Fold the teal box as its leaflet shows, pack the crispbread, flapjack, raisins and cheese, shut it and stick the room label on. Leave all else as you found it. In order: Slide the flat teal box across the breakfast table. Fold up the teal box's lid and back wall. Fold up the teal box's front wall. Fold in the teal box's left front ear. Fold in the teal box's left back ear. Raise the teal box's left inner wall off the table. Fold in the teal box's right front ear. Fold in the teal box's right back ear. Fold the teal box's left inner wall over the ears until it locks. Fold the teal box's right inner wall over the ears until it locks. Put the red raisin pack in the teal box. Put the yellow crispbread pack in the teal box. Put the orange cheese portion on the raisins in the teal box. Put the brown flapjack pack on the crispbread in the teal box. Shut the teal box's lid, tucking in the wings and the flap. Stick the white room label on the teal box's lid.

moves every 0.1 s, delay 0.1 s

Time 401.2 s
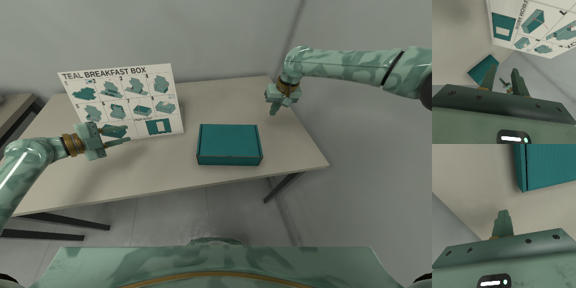C555 R559612366500600509400500503000e595536301 L416605337567537564497415553033e376590230 E500554

L459492503509504493500
L482496501
hold
hold
hold
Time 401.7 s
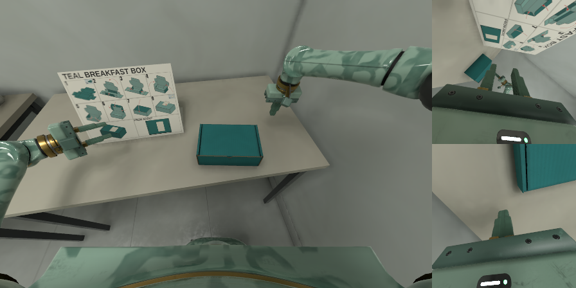C555 R559612366501600509400500503000e595536302 L403602338573525564492411544033e378593232 E500554

hold
hold
R501500500 L501500500
L501501500
R501500499
hold
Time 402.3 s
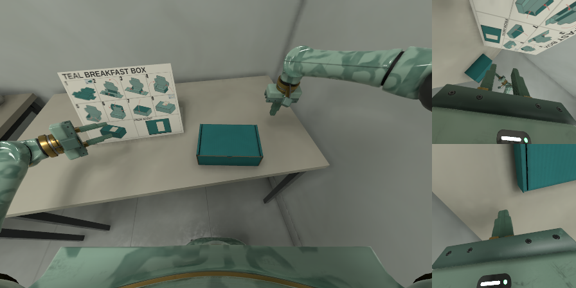C555 R559612366501600509400500503000e595536301 L403603339573525564492411544033e378593233 E500554

L500499499
B500501500
B501506499
B504515498
B507525496
R497500501500499500500 B509535495
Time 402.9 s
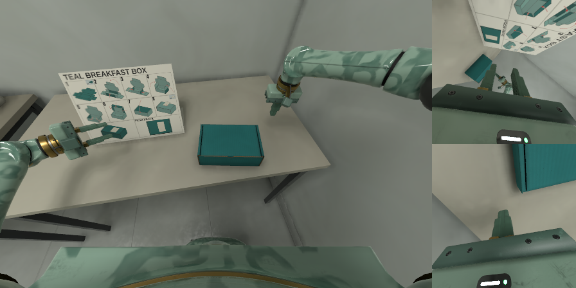C555 R559612366500600509400500503000e594536302 L403602339573525564492411544033e377593233 E500555

B511544494
B513552493
B515559492
B516564491
B518568490
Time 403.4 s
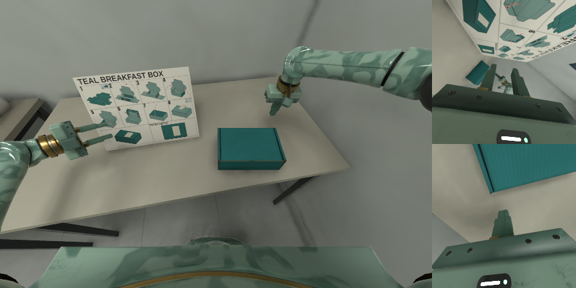C555 R559612366500600509400500502000e592536302 L403602339573525564492411544033e375593234 E500554

B518569490
R500499500 B518568491
B517567491
B516564491
B515558492
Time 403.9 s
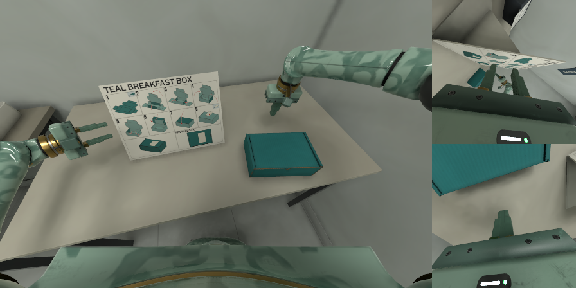C555 R560612366500600509400500502000e592536302 L403602338573525564492411544033e375593234 E500554

B513551493
B511543494
B509535495
B506525497
B503514498
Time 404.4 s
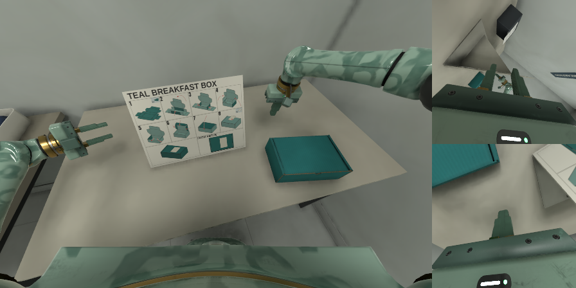C555 R560612366500600509400500502000e595536301 L403603339573525564492411545033e378593233 E500554

hold
hold
hold
hold
L513502517500501499500
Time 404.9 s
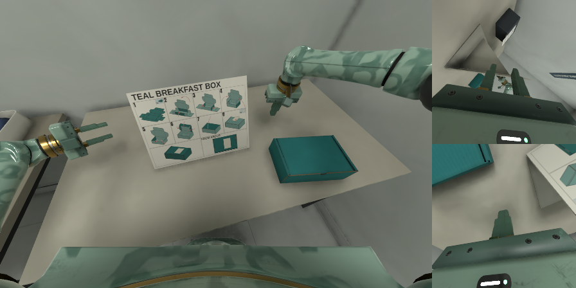C555 R560612366500600509400500502000e595536301 L403602339573525564492411544033e378593232 E500554

L529504535500502499500
L536506545500502499500
L535506545500502499500
L535506544
L535505544500501499500
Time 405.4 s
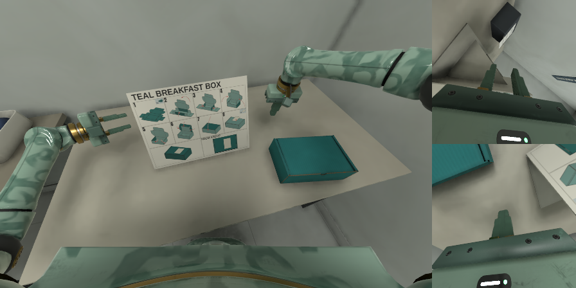C555 R560612366500600509400500502000e595536301 L418605357576524561492411545033e387597254 E500554

L535506544500501499500
L536506545500502499500
L536506545500502499500
L533505541
L521503526500500500500
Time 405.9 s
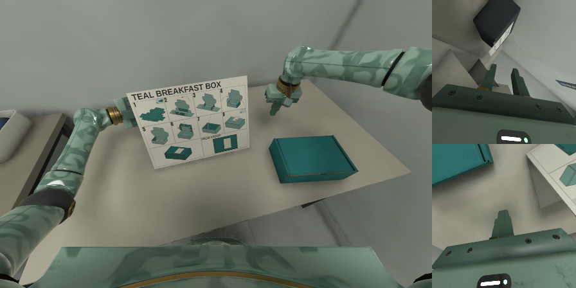C555 R560612366500600509400500502000e595536301 L434608378579522558492411545033e399596273 E500554

L508501510
hold
hold
hold
hold
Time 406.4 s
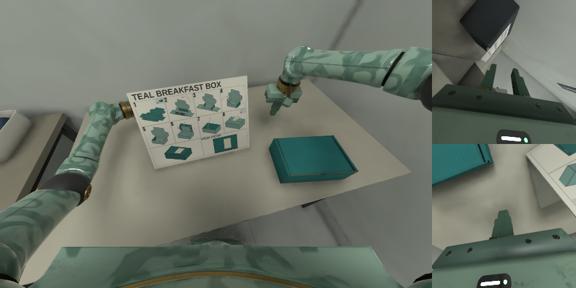C555 R560612366500600509400500502000e595536301 L440609384579522558492411545033e405594280 E500554

hold
L499498499
hold
hold
hold
L512519496
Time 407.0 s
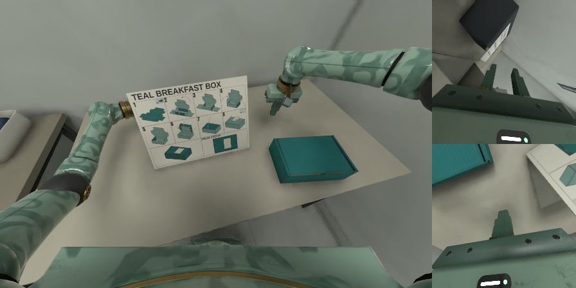C555 R560612366500600509400500502000e595536301 L440609384579522558492411545033e405594280 E500554

L523535493500499500500
L526533497
L521518504
L518509510
L516507511
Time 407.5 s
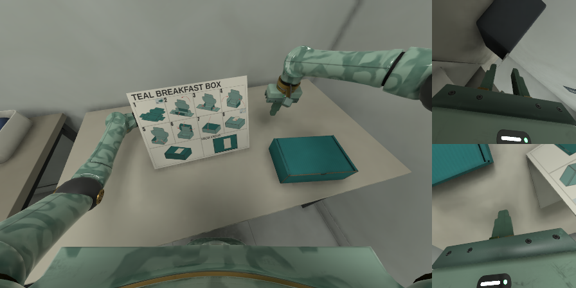C555 R560612366500600509400500502000e595536301 L450621384578522558492411545033e413598281 E500554

L511504507
L505501502
hold
hold
L499500499500500500467
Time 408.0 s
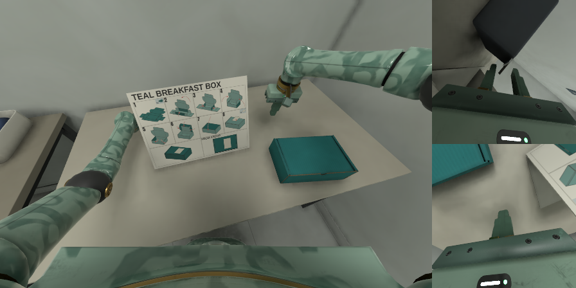C555 R560612366500600509400500502000e595536301 L454622387578522558492411545033e416597283 E500554

hold
L500499500
hold
hold
hold
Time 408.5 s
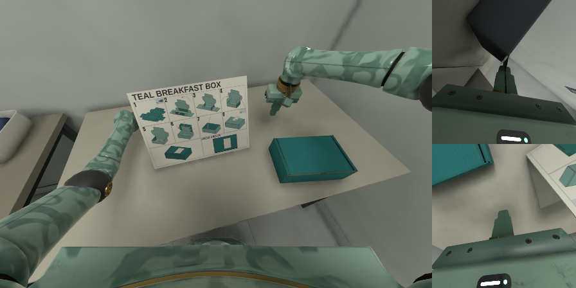C555 R560612366500600509400500502000e595536302 L453620388578521559491410543000e416597284 E500554

hold
L500504498
L500500498496500501500
L499492501
L498483504497500500500
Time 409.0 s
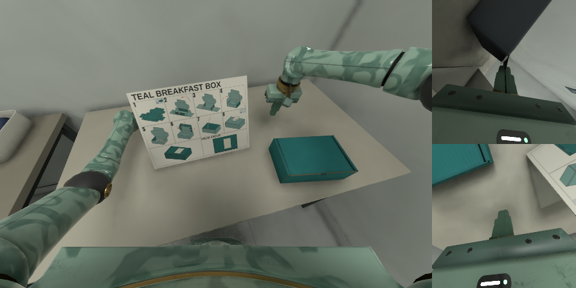C555 R560612366500600509400500502000e595536301 L453620387578522558492411545000e415597283 E500554

L497473510
L495471514
L490467515
L484466512
L472470498e477488499
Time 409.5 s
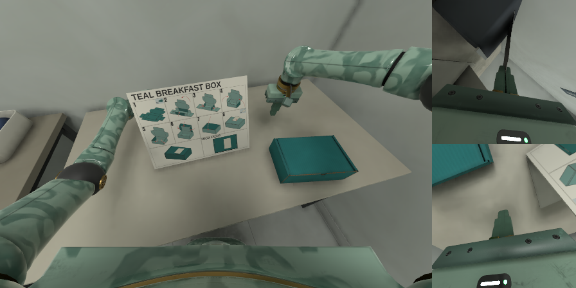C555 R560612366500600509400500502000e595536301 L451608392578523558492412546000e413591288 E500554

L462476483
L455481472
L454482468
L455483467
L455484467
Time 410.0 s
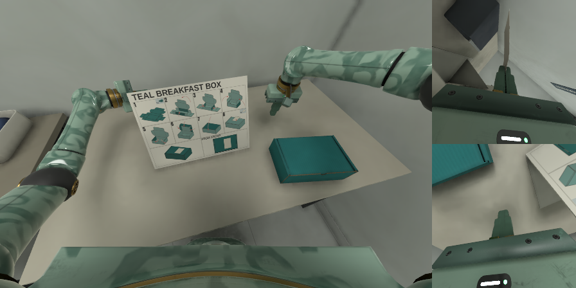C555 R560612366500600509400500502000e595536301 L432596384578524559492412546000e398589280 E500554

L455484467
L454484467
L454484467
L457485469
L473490480
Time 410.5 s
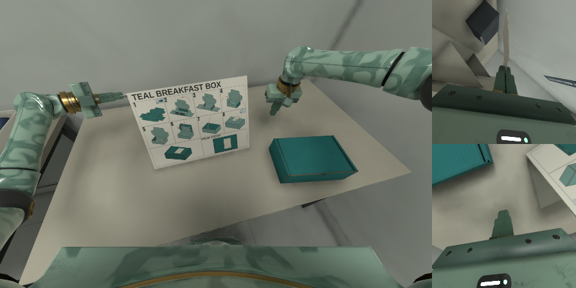C555 R560612366500600509400500502000e595536301 L408588368577523559491412546000e383586266 E500554

hold
hold
L501500500
hold
B498496503
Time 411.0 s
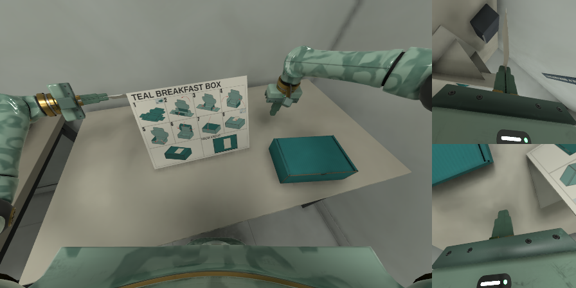C555 R560612366500600509400500502000e595536301 L401585363578523558491412546000e379584263 E500554

B495488509
B491479515
B487470521
B484462527
B481456532
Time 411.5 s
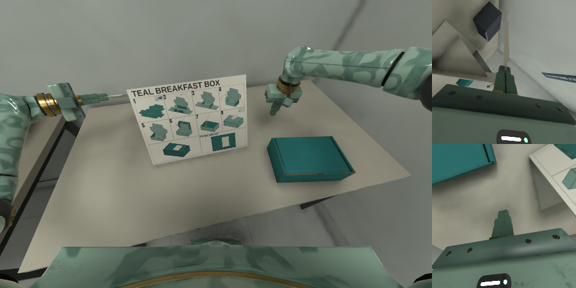C555 R560612366500600509400500502000e595536301 L401586363578523558491412546000e380584262 E500554

B480452535
B479448537
B478447537
B478447537
B479449536
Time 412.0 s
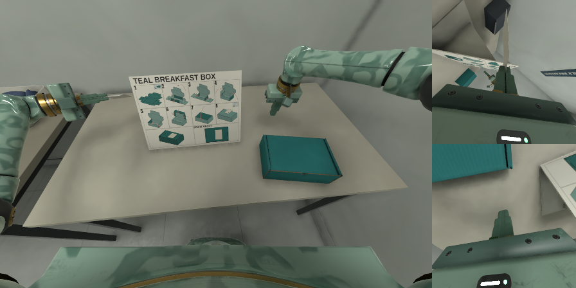C555 R560612366500600509400500502000e597536301 L401585363578523558491412546000e381584260 E500554

B480453534
B482459530
B485466525
B489474519
B492482512
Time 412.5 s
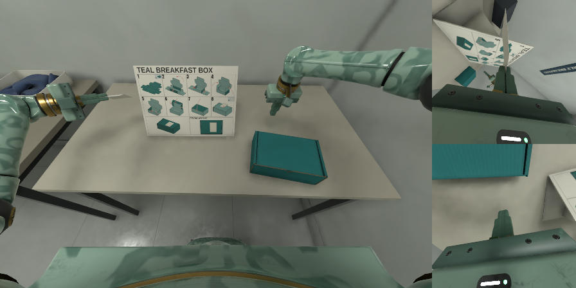C555 R559612366500600509400500502000e595536302 L401585363578523558491412546000e379585263 E500555

B496491506
hold
hold
hold
hold
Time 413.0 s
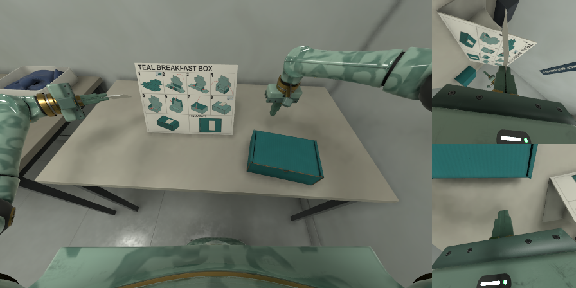C555 R560612366500600509400500502000e595536301 L401586363578523558491412546000e380584262 E500554

R506499497500501501535 L524498493501502500500
R510498496500502501500 L546497487501503500500
R513498495501503501500 L558496483501504500500
R513498495501503501500 L558495483501505500500
R513498495501503501500 L557496483501505500500
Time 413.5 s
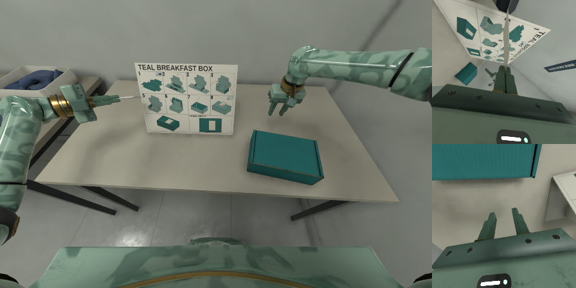C555 R563612365499600509400499504035e598536299 L416585359580523556493411546000e381589258 E500554

R513498496500503501500 L557497484501505500500
R514498495500503501500 L557496484501504499500
R513498495501503501500 L557496483501504499500
R513499495501503501500 L557496483501505500500
R513499495500503501500 L556496484502505500500
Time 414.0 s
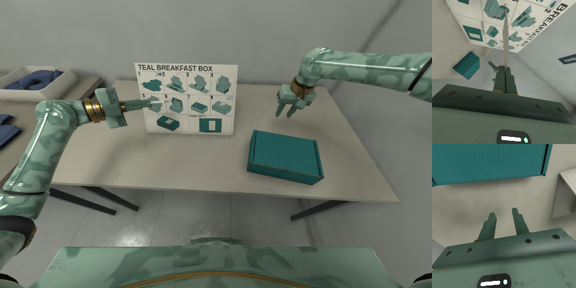C555 R570611362498599511401497510035e605536295 L449583350584522549497411545000e387596257 E500554

R512498495500503501500 L557496484502504500500
R513498496500503501500 L557497483501504499500
R513498495501503501500 L556499484501504500500
R513499495501503501500 L556501485501505500500
R513499495500503501500 L556504485501505500500
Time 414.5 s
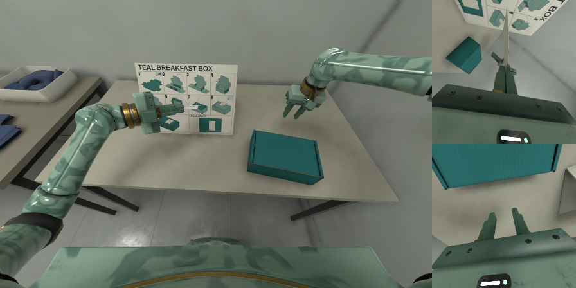C555 R577610360497599512401495516035e611536290 L478582342588521543500409543000e398602262 E500554

R513498496500503501500 L556506486501504500500e536516509
R513498496500503501500 L556509487501504500500e540517507
R513498495501503501500 L557511486501504500500e541515505
R513498495501503501500 L555513487501504500500e540512503
R512498495501503501500 L555514487501504500500e542511501
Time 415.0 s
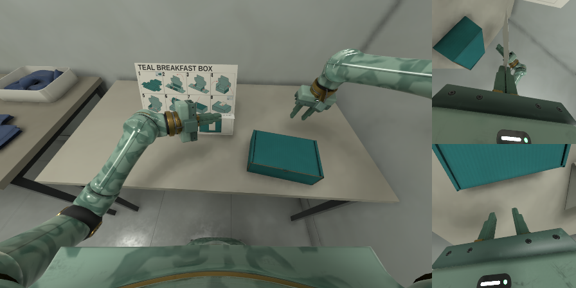C555 R583610358496599512402493521035e614536287 L505585335591520537503409541000e413608266 E500555

R508499497500502500500 L555514488501504500500e542509500
L556514488501504500500e542506500
L555515488501504500500e541504499
L555515487501504500500e541502499
L555515487501504500500e540499499
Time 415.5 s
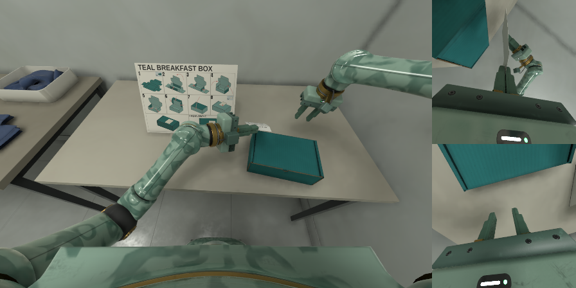C555 R586610357496599513403493523035e616536285 L534592329593518530506408539000e435612266 E500554

L555515488501504500500e540496499
L556515488501504501500e540493500
L551514489501504501500e536492501
L532509493e522494501
L511504497
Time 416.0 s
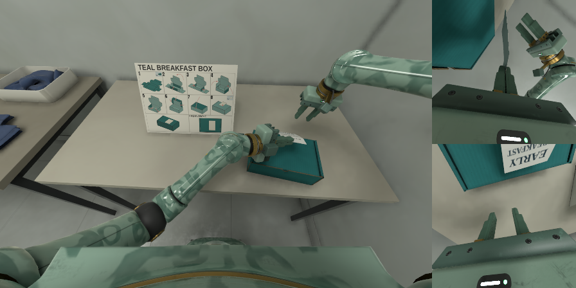C555 R586610357496599513403493523035e616536285 L565600322596518523509407536000e457609266 E500554

hold
hold
hold
hold
hold
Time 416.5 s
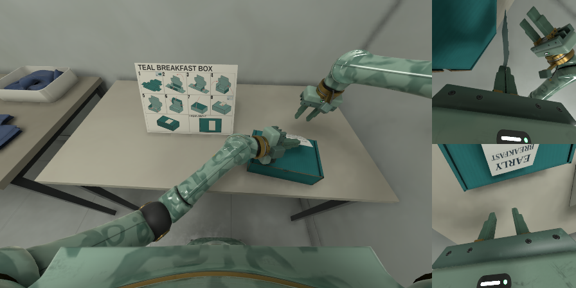C555 R586610357496599513403493523035e616536285 L566600322596518523509407536000e458609266 E500554

L499501500
hold
hold
hold
R494501487499500499505 L503506498495500501500e500498504
R487502475499500498500 L506512497491500501500e499497507
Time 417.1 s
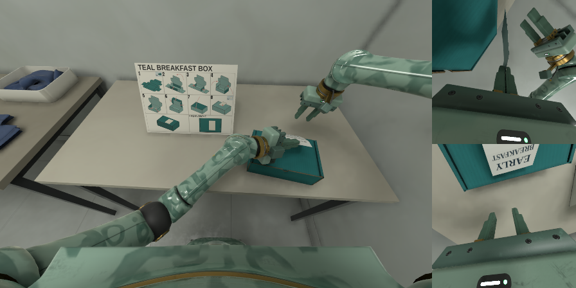C555 R586610356496599513403493523035e616536284 L566601322596519523509407537000e457609267 E500554

R484503468498500497500 L505515495489500502500e501498504
R484504468498500497500 L503514494488500503500e502499500
R485505469498500497500 L501513494488500503500
R486507471497500498500 L499513494488500503500
R488510478 L498514494487500503500
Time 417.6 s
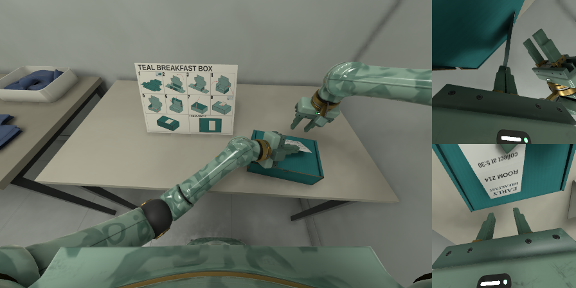C555 R578612341501599510403498524040e620534280 L568609320595527518513417555000e458608267 E500554

R493513487499500499500 L498513495487500503500
R497516494e498503503 L499508497491500502500
R499516499
R499516501
R500515501
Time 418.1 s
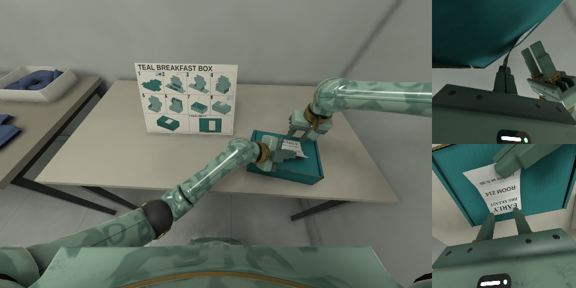C555 R576619336502600509403500524040e619536282 L567613318594533514515427567000e459608267 E500554

R500509501
hold
hold
hold
hold
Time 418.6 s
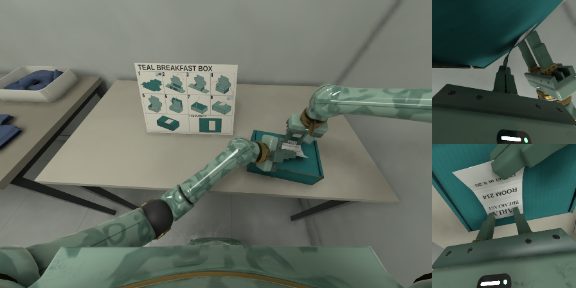C555 R576623337502600509403500524040e618538282 L567613318593533514516427567000e459608267 E500554

hold
L500499499
hold
hold
hold
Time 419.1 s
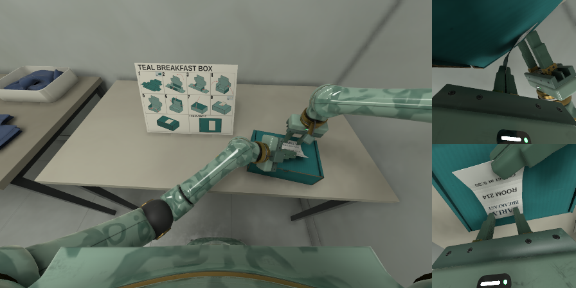C555 R576623337502600509403500523040e618538282 L567613318593533514516427567000e459608267 E500554

R500500499
R500501499
R500502499
R500502500
R500502500
hold
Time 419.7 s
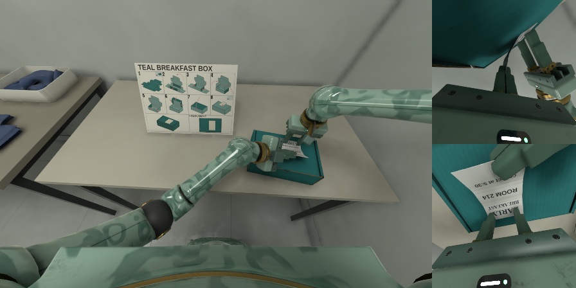C555 R576623337502600509403500524040e618538283 L567613318593533514516427567000e459608267 E500554

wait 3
R499501500
hold
R500502500
hold
hold
L500499499500500500510
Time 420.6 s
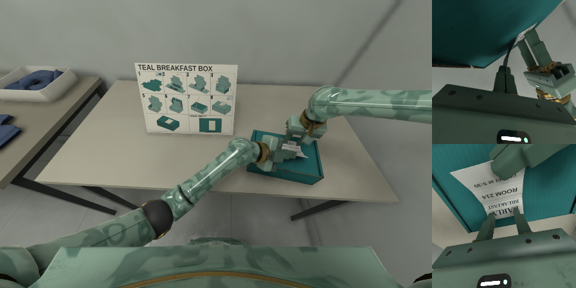C555 R576624337502600509403500524040e618538283 L567613318593533514516427566000e459608267 E500554

L500499499500500500509
hold
hold
L495500498502500500500
L486500495506500499500
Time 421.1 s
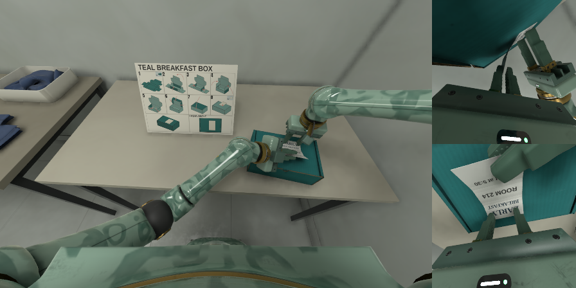C555 R576624337502600509403500524040e618538283 L567613318593533515516426566008e458609267 E500554

L482502491509500498500
L484506488508500498500
L490510487505500498500
L497514489e495506486
L501513493
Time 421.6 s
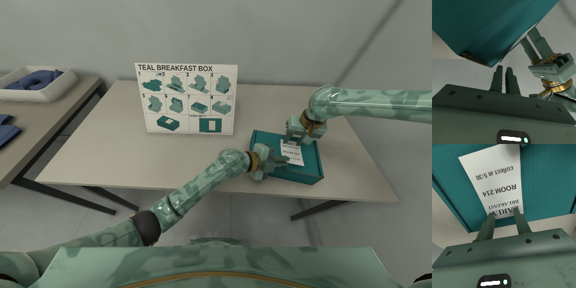C555 R576624337503600509403500524040e618538283 L560617312594528518513419557008e450614260 E500554

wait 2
L500500500
hold
L500501500
L500502500
L500503500
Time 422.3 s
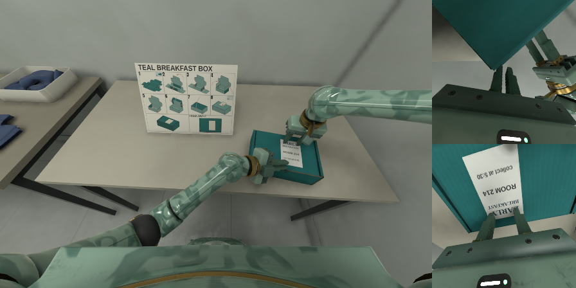C555 R576624337503600509403500524040e618538283 L561619311594528518513419558008e451614259 E500554

L500503500
L500503500
hold
hold
R499502495498500501500 L500503500
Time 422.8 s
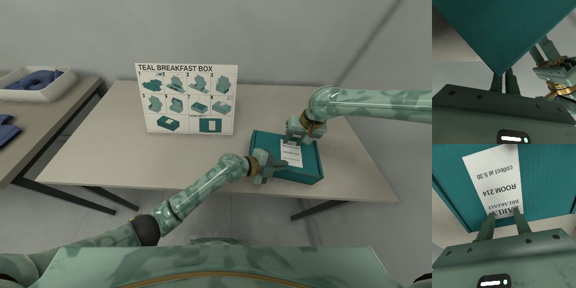C555 R576624337503600509403500524040e618538283 L561619312594528518513419557008e450614259 E500554

R498503487494500502500 L500504500
R497503479492500503500
R497502476491500503500
R496502476490500503500
R496503477490500502500
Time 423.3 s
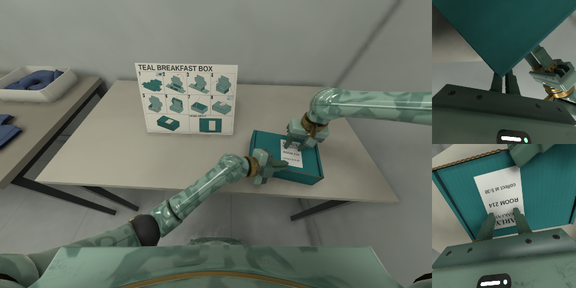C555 R575624329499600498403500523040e619538282 L561619311595527518513419558008e450614259 E500554

R496503477490500502500
R497503475490500503500
R497503475490500503500
R497503475489500503500
R497503480491501502500
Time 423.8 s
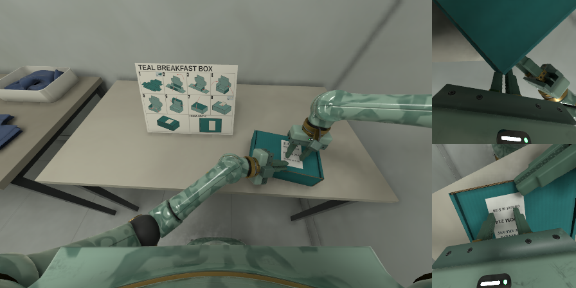C555 R573624319495598482403499523040e620538281 L561619311595527518512419558008e450614259 E500554

R499504489
L500504502
hold
R500504498499500501500
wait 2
R506484504502500500500
R514467509504500499520 L500502502
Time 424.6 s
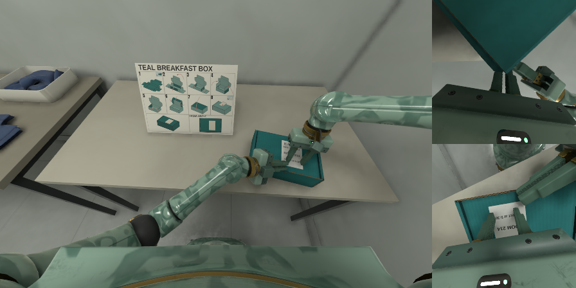C555 R572624315494597477403500523040e621537280 L561619311595527517513419558008e450614259 E500554

R529464510506500499500 L496489502500500503500
R543473505506501499500 L491476503499500503540
R551478502506501499500 L479472504497500502540
R553479501506500498500 L467479506495500502527e479500506
R553479502505500498500 L459482508494500502500
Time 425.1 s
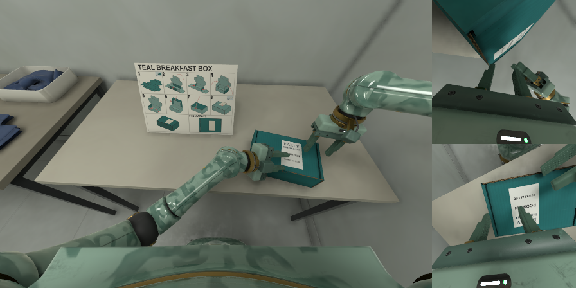C555 R591609318496599487403499523060e630535263 L554611312594531517515422560050e445614261 E500554

R550480502505500498500 L459483509494500502500
R532488501 L460484508494500501500
L461485508494500501500
R501499500 L475490505
L490496502498501500500
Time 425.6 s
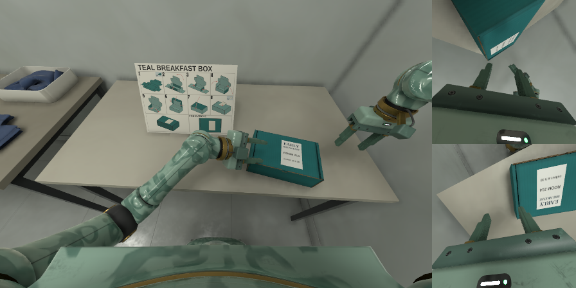C555 R607602318497600492403499523060e633536255 L536604316593535514517428567050e432612266 E500554

hold
hold
hold
hold
hold
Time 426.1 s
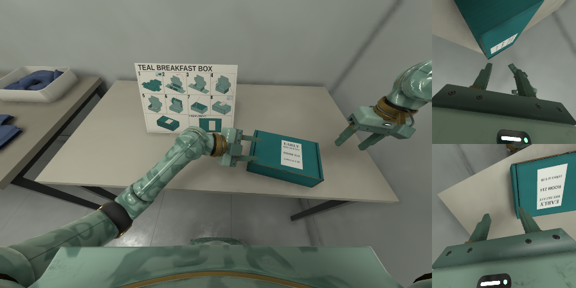C555 R607602318497600492403499523060e633536255 L533603317593535513517429569050e430611267 E500554

hold
hold
hold
hold
hold
